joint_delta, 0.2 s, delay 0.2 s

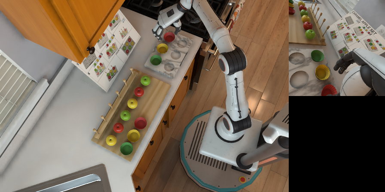R joints 50 27 70 10 97 -120, 558 -368 106, 3 2 -100, 82 57 3, 78, tips 21 17 177, 34 116 178, 9 116 178, -14 57 92, -30 56 82. Torso joints 408. Base. Camera 274 475 1460, 19 -30 -93, -93 -35 -8

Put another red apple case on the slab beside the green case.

R433368678547395575501t500499500i500500500m500500500r500500502l500500502 B500500500
